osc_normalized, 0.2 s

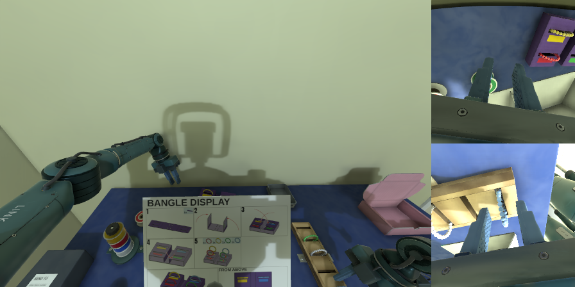R 255 -361 54, -2 38 -93, -100 -3 1, 34. L 603 185 113, -16 -33 -93, -20 -91 36, 26. Base. Camera 119 0 603, 86 0 -51, 0 -100 0

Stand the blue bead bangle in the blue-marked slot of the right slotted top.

[0.001, -0.005, -0.001, 0.000, 0.000, 0.000, 1.00, 0.000, 0.000, 0.000, 0.000, 0.000, 0.000, 0.53, 0.000, 0.000, 0.000]
